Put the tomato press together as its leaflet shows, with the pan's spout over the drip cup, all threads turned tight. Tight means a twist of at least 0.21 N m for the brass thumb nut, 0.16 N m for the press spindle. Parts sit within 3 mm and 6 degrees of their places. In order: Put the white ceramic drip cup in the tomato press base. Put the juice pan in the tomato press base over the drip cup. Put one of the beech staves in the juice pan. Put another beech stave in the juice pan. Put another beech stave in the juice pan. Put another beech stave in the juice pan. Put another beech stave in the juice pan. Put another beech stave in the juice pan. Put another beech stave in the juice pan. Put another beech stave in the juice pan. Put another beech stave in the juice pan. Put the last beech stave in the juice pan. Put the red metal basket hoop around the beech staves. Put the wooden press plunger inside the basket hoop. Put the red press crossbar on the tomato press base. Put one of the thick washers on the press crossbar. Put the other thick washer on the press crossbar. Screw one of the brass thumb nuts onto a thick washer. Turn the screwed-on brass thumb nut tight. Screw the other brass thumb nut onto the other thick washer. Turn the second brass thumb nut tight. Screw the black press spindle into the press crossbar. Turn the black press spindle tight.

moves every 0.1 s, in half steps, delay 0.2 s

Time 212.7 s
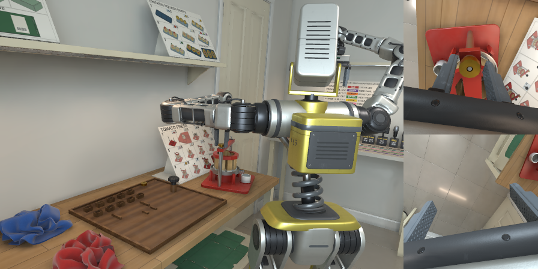C511 R642508577500600500400500492110e682479523 L523582576500600500417500556039e470538527

L500500500500408500500
L500500500500392500500e500496500
L500500500500386500500
L500500500500384500500
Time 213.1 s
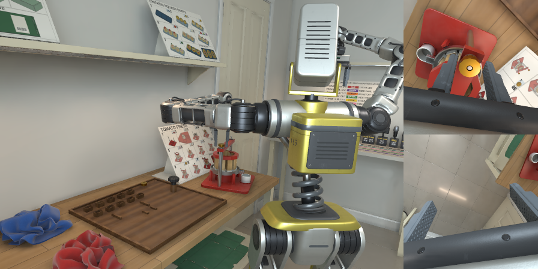C511 R642508577500600500400500492110e682479523 L523582576500600500400500494039e470538527

L500500500500384500500
L500500500500384500500
L500502500500384500500e496494498
L500500500502384499500
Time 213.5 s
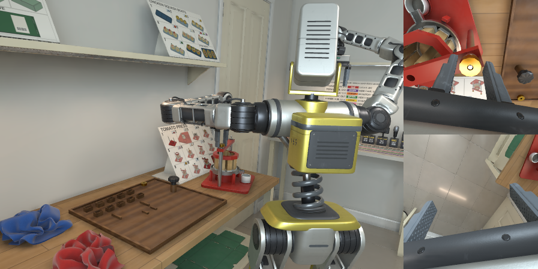C511 R642508577500600500400500492110e683479523 L523582576500600500441500419039e470538527

L500498500502384499500
L500498500500384500500
L500500500500384500500
L501500502500386500500
